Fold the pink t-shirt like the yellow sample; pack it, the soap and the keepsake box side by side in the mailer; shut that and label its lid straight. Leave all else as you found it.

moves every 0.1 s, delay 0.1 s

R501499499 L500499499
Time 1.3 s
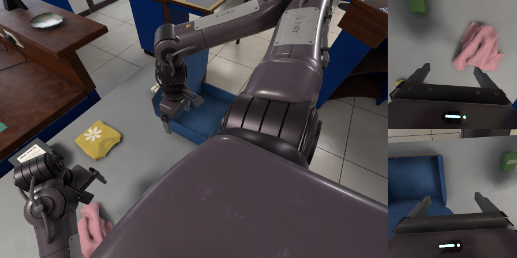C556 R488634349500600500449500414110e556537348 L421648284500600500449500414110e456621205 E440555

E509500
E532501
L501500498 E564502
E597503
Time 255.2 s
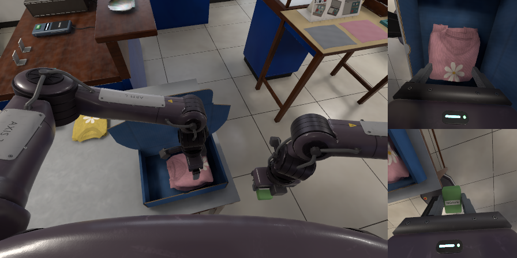C558 R557650287500600500600500504042e623552271 L500663312500600500477500597098e433565307 E500557

hold
L499503499
L499508499
L499514499
L499518499
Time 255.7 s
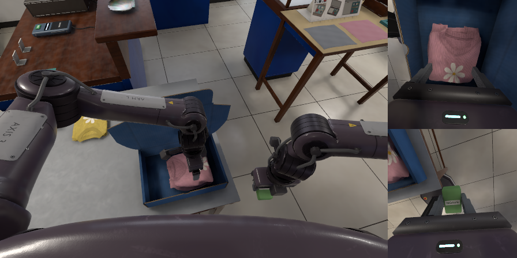C558 R557650287500600500600500504042e623552271 L500665312500600500477500597098e433566307 E500557

L500520499
L499518499
L499515499
L499510499
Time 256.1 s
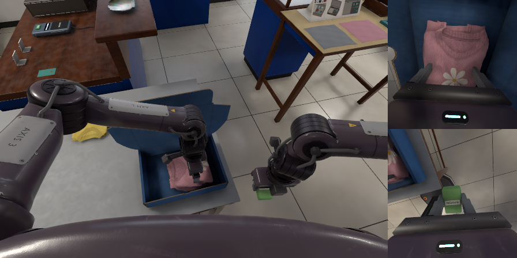C558 R557650287500600500600500504042e623552271 L500674312499600500477500597098e435571306 E500557

L499505499
hold
hold
hold
L499494499
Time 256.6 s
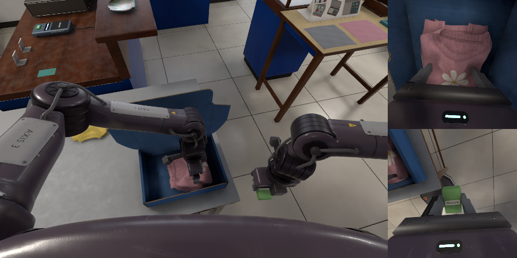C558 R557650287500600500600500504042e623552271 L501676312500600500477500597098e435572305 E500557

L499486499
L499478499
L499472498
L497469497e493483503
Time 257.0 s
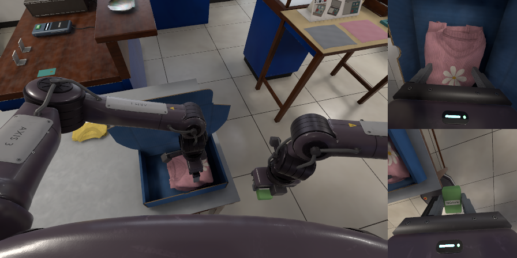C558 R557650287500600500600500504042e623552271 L501669312500600500477500597098e434570306 E500557

L495469496e493481503
L492471496e491475503
L489473495e490475502
L490478494e491479501
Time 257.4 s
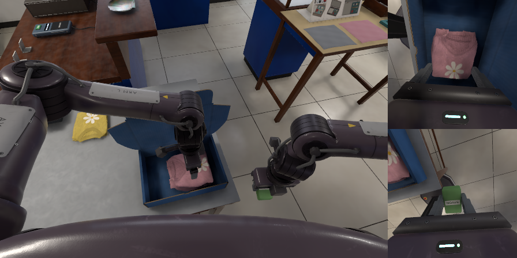C558 R557651287500600500600500504042e623552271 L498656311500600500477500597098e431562307 E500557

L492485495e493485500
L495492497e497491500
Le499497500
hold
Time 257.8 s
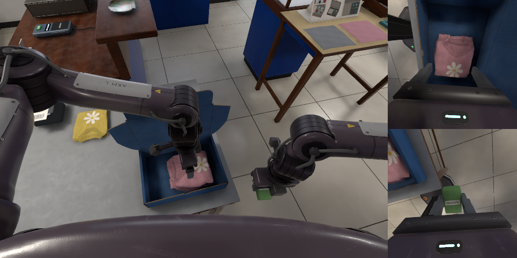C558 R557651287500600500600500504042e623552271 L496651309500600500477500597098e428555307 E500557

hold
hold
hold
L496504498
L492509498500500500497
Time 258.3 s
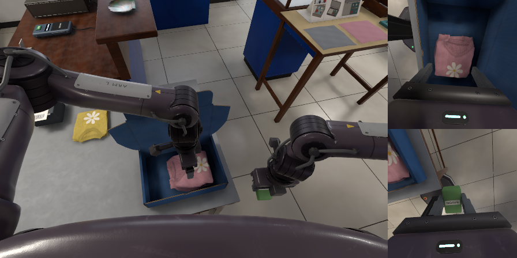C558 R557652287500600500600500504042e623553271 L496652309500600500477500597098e428555307 E500557

L487514499
L484518499
L483521499
L485521499
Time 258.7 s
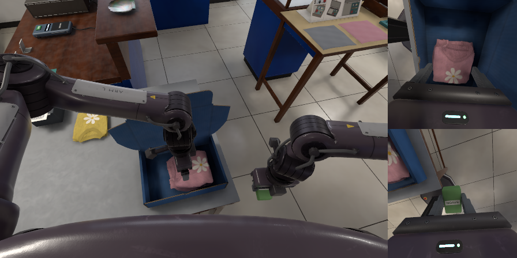C558 R557652287500600500600500504042e623553271 L491658309499600500477500597098e424558306 E500557

L489522499
L494524498
L496525499
L498524499e505512499
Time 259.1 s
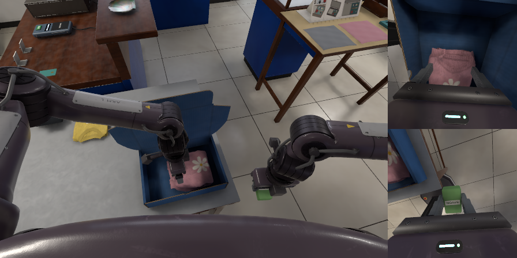C558 R557652287500600500600500504042e623553271 L487667309500600500477500597095e422564304 E500557

L499519499e505508500
L499514499500500500497e504506500
L499507499500500499496
L499502499500500500508
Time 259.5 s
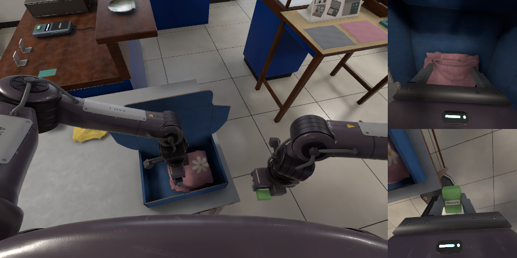C558 R557652287500600500600500504042e623553271 L486677309500600500477500597095e424568304 E500557

L499500499500500500500
hold
hold
hold
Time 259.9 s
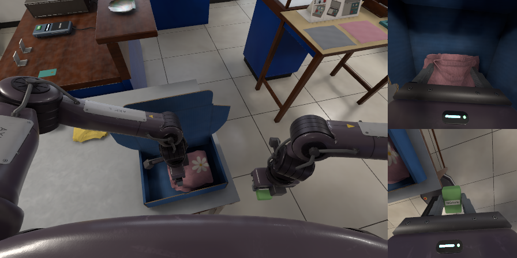C558 R557652287500600500600500504042e623553271 L486677309500600500477500597092e423568304 E500557

hold
hold
R498499500 L499495498
R496499501 L499487498
R494499502500499500500 L499479499
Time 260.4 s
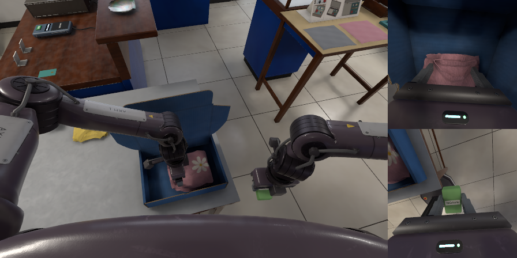C558 R557652287500600500600500504042e623553271 L486676309500600500477500597093e423567304 E500557

R492498502500498500500 L498472499
R490498503 L498465498
R488499504500498499500 L496463497
R483499505500498499500 L491466495e488480498
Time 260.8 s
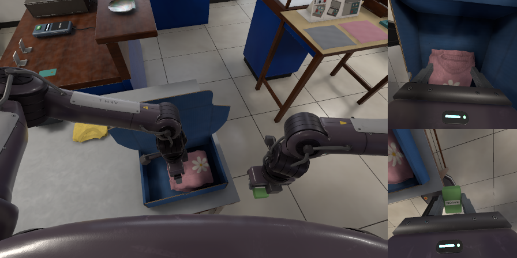C558 R554651288499600500600501506042e620553275 L486665309500600500477500597093e420562304 E500557

R476499507500498500500 L484471493e484481495
R468499508500497500500 L477478490e477484491
R462499508501496500500 L471482488500500500497
R460499508501496500500 L469484487
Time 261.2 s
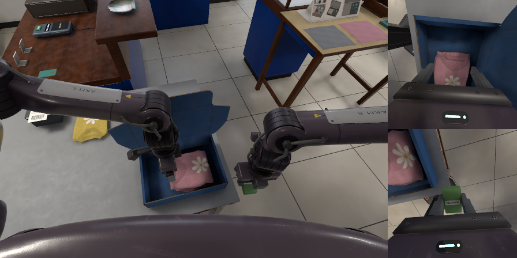C558 R544652292500600500600500510042e611554287 L479652306500600500477500597093e412554302 E500557

R461499507500496500500 L470486486500500500489
R461499506500497500500e460498526 L471488488
R461500503500497501500e456493523 L473491489500500500485
R461500501500497501500e457494519 L474495490
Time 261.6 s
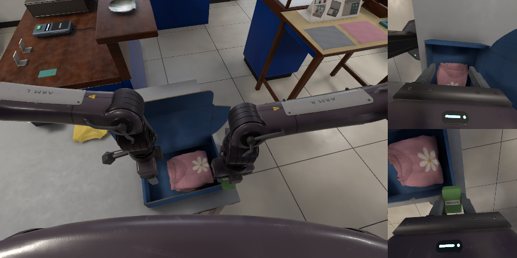C558 R527652295500600500599500515042e595555299 L467646301500600500477500597082e399550293 E500557

R461500500500498500500 L474497490500500500490
R460501500500498500500 L474497490
R461501500500497500500 L475496491500500501491
R462501500 L475496491
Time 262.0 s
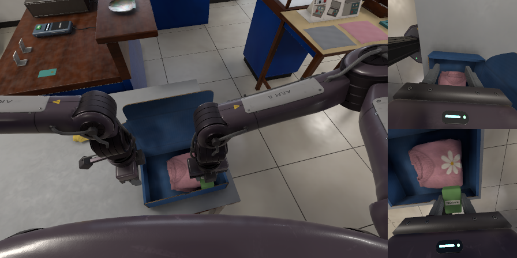C558 R510652296500600500598500519042e576554307 L455644297501600500477500597063e388549282 E500557

R462501499501498501500 L475497490500500500489
R462503497501498501500 L473497489
R463505496 L469496488500500500489
R463507495 L466495488
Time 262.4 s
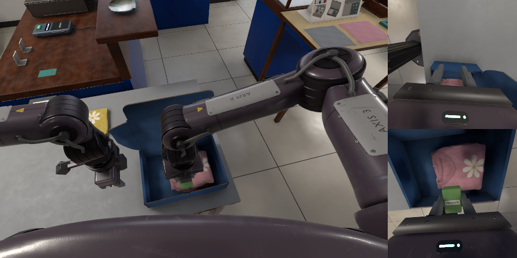C558 R492653296500600500597500523042e559557309 L443643293501600500477500597043e379549268 E500557

R464509494 L465495488500500501492
R468509494 L468496488
R473507494 L473496489500500501496
R480505496 L480497492
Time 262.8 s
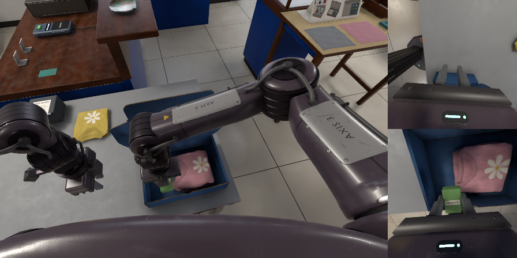C558 R477657295500600500597500523042e544561307 L428641289500600500477500597024e372550247 E500557

R487503497 L487498495
R494501498 L494498497
hold
L501499499500500500500
